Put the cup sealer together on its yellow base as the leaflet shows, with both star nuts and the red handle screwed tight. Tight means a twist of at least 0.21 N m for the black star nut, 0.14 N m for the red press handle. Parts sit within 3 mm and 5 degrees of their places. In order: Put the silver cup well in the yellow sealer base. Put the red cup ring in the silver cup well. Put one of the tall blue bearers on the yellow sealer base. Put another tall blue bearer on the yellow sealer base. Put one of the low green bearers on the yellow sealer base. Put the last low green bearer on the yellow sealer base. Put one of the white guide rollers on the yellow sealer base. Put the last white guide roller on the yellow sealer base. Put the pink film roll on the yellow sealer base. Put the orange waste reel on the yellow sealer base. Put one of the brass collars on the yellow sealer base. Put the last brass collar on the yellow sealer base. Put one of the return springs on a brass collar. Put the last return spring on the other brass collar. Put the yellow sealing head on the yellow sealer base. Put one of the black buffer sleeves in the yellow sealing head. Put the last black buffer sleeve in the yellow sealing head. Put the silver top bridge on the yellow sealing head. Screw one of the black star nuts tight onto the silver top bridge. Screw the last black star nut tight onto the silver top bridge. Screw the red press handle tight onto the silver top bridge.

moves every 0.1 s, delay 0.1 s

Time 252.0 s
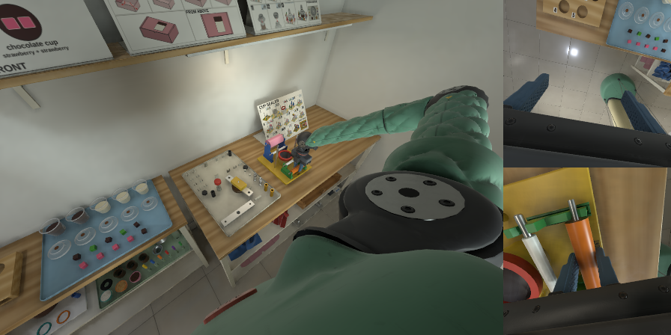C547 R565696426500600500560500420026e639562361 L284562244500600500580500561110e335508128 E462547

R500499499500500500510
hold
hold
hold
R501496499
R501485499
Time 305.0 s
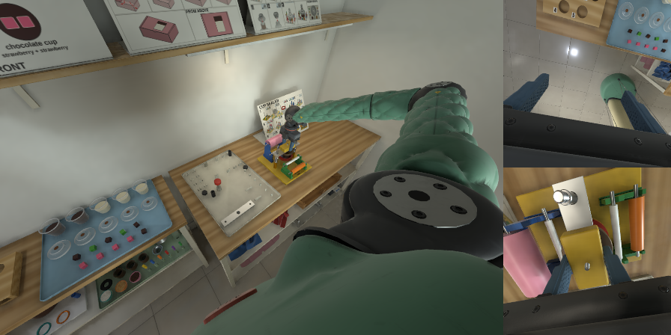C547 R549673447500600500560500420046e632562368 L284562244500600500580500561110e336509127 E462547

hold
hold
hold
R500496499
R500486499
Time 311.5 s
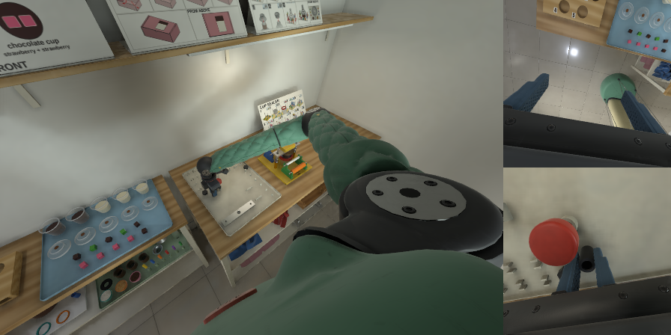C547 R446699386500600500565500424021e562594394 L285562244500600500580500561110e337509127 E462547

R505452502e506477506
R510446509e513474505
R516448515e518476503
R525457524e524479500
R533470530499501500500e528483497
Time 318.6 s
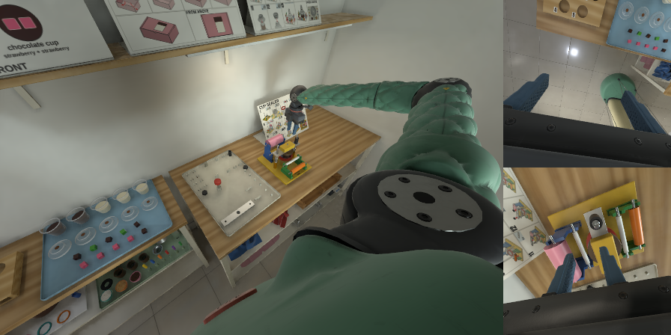C547 R551653461500600500547500412038e632559368 L284562244500600500580500561110e335508128 E462547

R447514503500518500500
R449516502500518500500e461510527
R451517502500518500500
R450517502501518500500
R449518502501517500500
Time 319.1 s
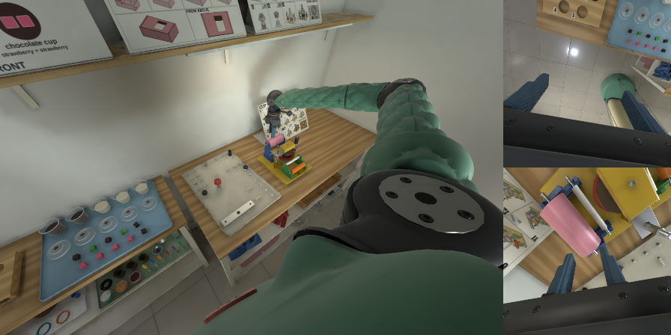C547 R524661462500600499515499401038e615564380 L284562244500600500580500561110e336508127 E462547

R448518502500517500500
R447519503500518500500
R450519503501518500500
R450519503501517500500
R451518503501517501500
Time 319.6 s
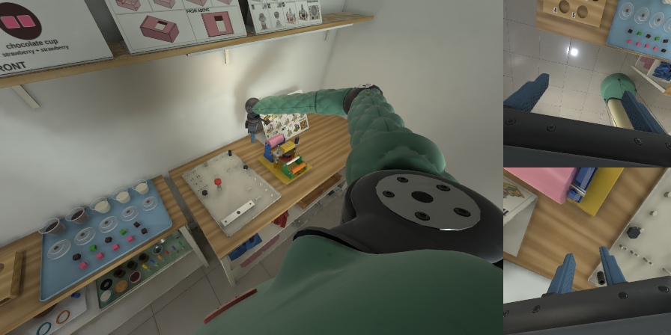C547 R497672464500600500483500401038e594572390 L284562243500600500580500561110e336509127 E462547

R449518503501518501500e445516514
R450519503500518500500
R451521503500517500500
R454525502501516500500
R464524502501512500500
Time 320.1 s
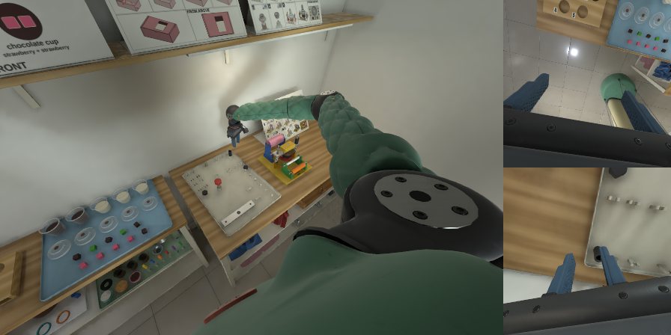C547 R468685466500600500450500413038e564583397 L284562243500600500580500561110e337509126 E462547

R476523501501508500500
R490515501501505500500
R498507499
R501500499500500501500
hold
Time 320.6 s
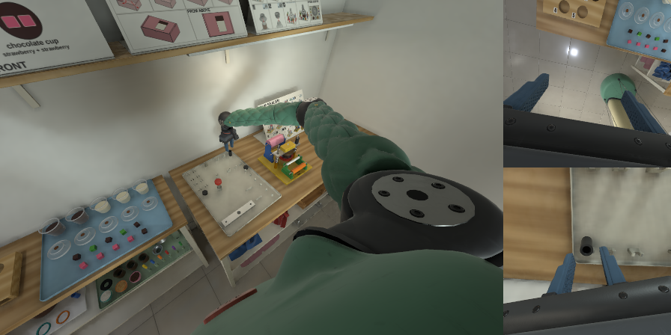C547 R461692467501600500443500418038e556587397 L285562243500600500580500561110e337509126 E462547

R501499500
hold
hold
hold
R503499501
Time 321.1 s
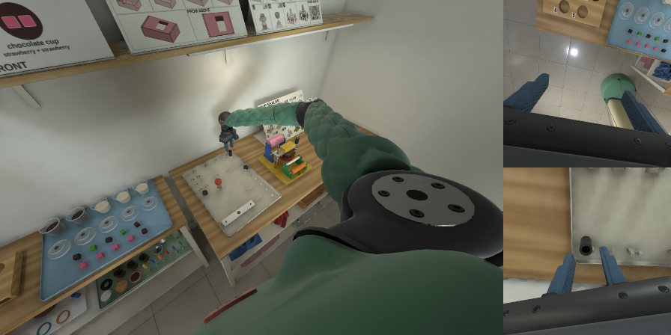C547 R461692467500600500443500418038e556587397 L285562243500600500580500561110e337509126 E462547

hold
hold
hold
R501512499
R502524499
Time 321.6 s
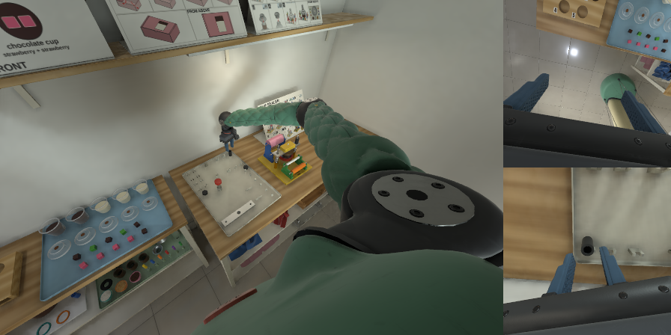C547 R461693467500600500443500418038e556587397 L285562243500600500580500561110e337509126 E462547

R502526498
R502518500
R501510499
hold
hold
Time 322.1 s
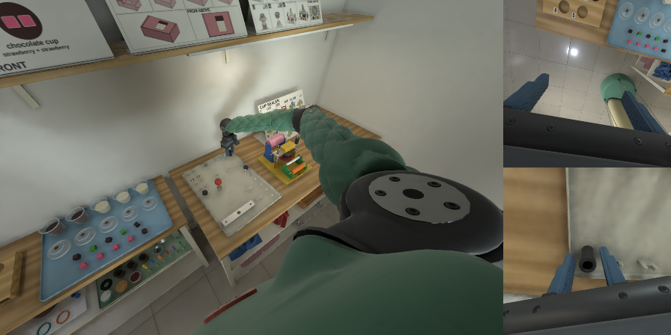C547 R462703467500600500443500418038e552593395 L285562243500600500580500561110e337509126 E462547

hold
hold
R501499500500500500462
hold
hold
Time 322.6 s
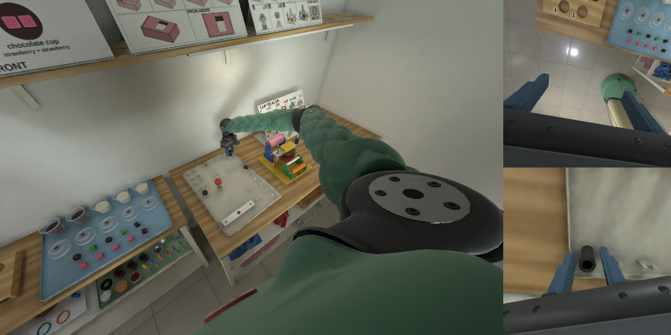C547 R461703467500600500443500418027e552593395 L285562243500600500580500561110e337509126 E462547

hold
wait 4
R502493499
R504481498
R512471495
R525467490500501500500
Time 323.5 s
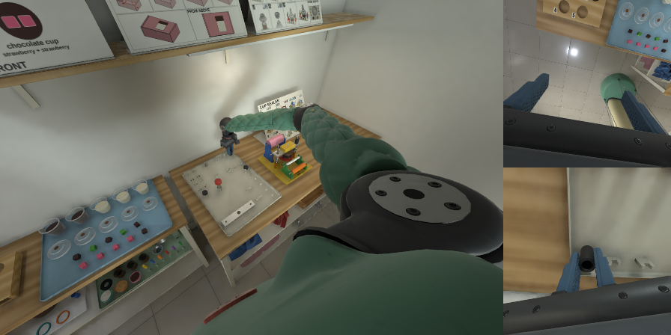C547 R462700467500600500443500418021e554591396 L285562243500600500580500561110e337509126 E462547

R535468486
R540468484e539481498
R542470482499501500500e541481495
R542471482e540483493
R542471483499501500500e541484490
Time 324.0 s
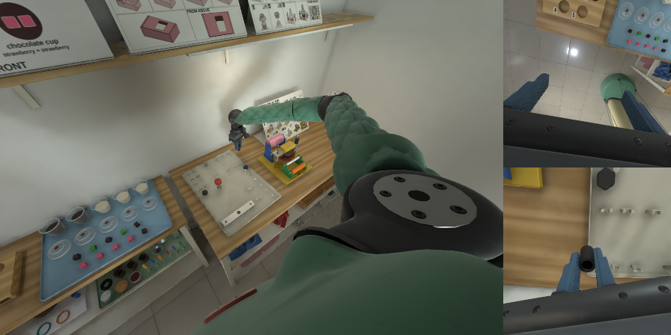C547 R481682459500600501442501419021e582578394 L284562243500600500580500560110e336509126 E462547

R542472482499501500500e539485489
R543472482
R542471482499501500500
R543471482
R543471482500501500500
